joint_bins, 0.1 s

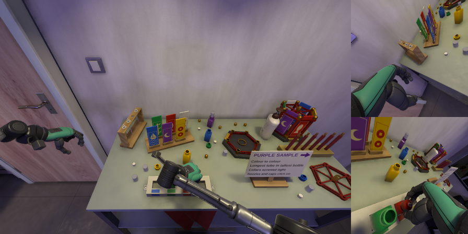R joints 22 13 -62 95 -10 -107 105, 376 -52 885, -1 -1 -100, 64 -77 0, 21, tips 14 28 124, 25 64 126, 6 63 125, -10 41 57, -22 41 52. L joints 40 73 -57 76 109 -41 -47, 484 459 968, 1 0 -100, -86 50 -1, 39, tips 15 -20 124, 24 -74 126, 6 -73 125, -10 -40 66, -21 -39 60. Torso joints 423. Base. Head 0 40. Camera 87 0 1491, 76 0 -65, 0 -100 0

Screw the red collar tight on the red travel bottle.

128 129 128 129 128 129 127 17 127 119 130 129 133 129 128 132 129 128 128 128 128 127 128 128 128 128 128 128 128 128 102 128 128 128 128 128 128 128 128 128 128 128 128 128 128 128 128 128 128 128 128 128
